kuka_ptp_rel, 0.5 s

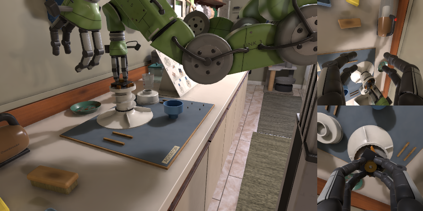R joints -19 23 65 20 128 138 26, 588 -20 1103, -1 0 -100, -52 85 0, 17, tips 19 -17 147, 18 16 147, -18 16 146, -18 -16 146. L joints 17 -28 92 78 124 154 -76, 490 288 1232, 47 0 -88, 88 0 47, 62, tips 19 39 146, 18 -39 146, -18 -39 146, -18 39 147. Torso joints 838. Base. Camera 50 659 1299, 44 -82 -36, -89 -46 -3

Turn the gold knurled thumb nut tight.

R: PTP_REL {A1 0.12, A2 0.31, A3 2.99, A4 -4.36, A5 1.82, A6 -2.09, A7 -58.45}
R: GRIP(17.6)
L: PTP_REL {A1 -0.02, A2 -0.43, A3 1.99, A4 -1.55, A5 -0.01, A6 -0.01, A7 0.02}
SET_torso({t1 -5.1})
